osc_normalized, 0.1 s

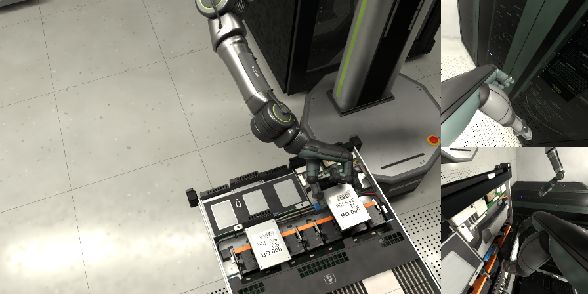R 457 -504 802, 80 -1 -60, 0 100 -2, 46, tips 18 15 148, 19 104 150, 7 54 74, -12 51 67, -26 49 60. L 647 314 882, 69 -41 -60, -42 -90 14, 114, tips 18 13 147, 25 -124 148, 5 -124 149, -15 -125 145, -33 -123 122. Camera 781 -861 1741, -50 13 -86, 32 94 -5

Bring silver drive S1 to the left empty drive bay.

[-0.135, -0.050, 0.008, 0.006, -0.003, 0.009, 0.46, 0.000, 0.000, 0.000, 0.000, 0.000, 0.000, 0.000, 0.000, 0.000, 0.000, 0.000, 0.000, 0.000, 0.000, 0.000, 0.000, 0.000, 0.000, 0.000, 0.000, 0.000, -1.00, 0.000, 0.000, 0.000, 0.000, 0.000, 0.000, 0.000, 0.000, 0.000, 0.000, 0.000, 0.000, 0.000, 0.000, 0.000]
